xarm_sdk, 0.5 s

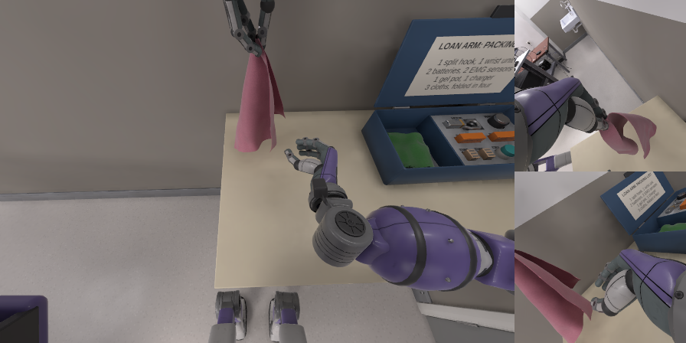R 426 -88 921, 71 58 -39, 63 -77 -1, 22, tips 15 31 123, 21 67 125, 4 68 125, -13 69 122. L 523 0 1106, 1 -14 -99, 4 -99 14, 0, tips 16 -41 126, 23 -51 126, 5 -49 126, -13 -47 122. Base. Head 0 60. Camera 157 0 1285, 50 0 -87, 0 -100 0
right.set_servo_cartesian([426.2, -87.9, 920.8, -179.2, -66.8, 38.6])
right.set_gripper_position(194)
right.move_thumb(15.1, 30.6, 123.1)
right.move_index(21.0, 66.7, 124.8)
right.move_middle(4.2, 68.3, 124.8)
right.move_ring(-12.7, 68.6, 121.6)
left.set_servo_cartesian([522.5, -0.2, 1105.5, 171.9, 0.0, 2.1])
left.set_gripper_position(0)
left.move_thumb(15.6, -41.0, 125.5)
left.move_index(22.7, -50.7, 125.8)
left.move_middle(4.7, -49.2, 126.1)
left.move_ring(-12.7, -46.9, 121.7)
base.move(0.0, 0.0, 0.0)
head.move(-0.1, 60.1)

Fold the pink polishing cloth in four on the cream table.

right.set_servo_cartesian([467.8, -86.4, 929.4, -179.9, -67.8, 39.6])
right.set_gripper_position(246)
right.move_thumb(14.5, 26.2, 124.1)
right.move_index(21.0, 68.1, 125.2)
right.move_middle(4.1, 68.3, 124.5)
left.set_servo_cartesian([522.6, -0.2, 1105.7, 171.9, 0.0, 2.1])
left.move_thumb(16.9, -62.7, 117.2)
left.move_index(19.8, -37.3, 120.7)
left.move_middle(4.9, -43.0, 122.7)
left.move_ring(-12.6, -47.6, 121.6)
base.move(-0.2, -0.2, 0.0)
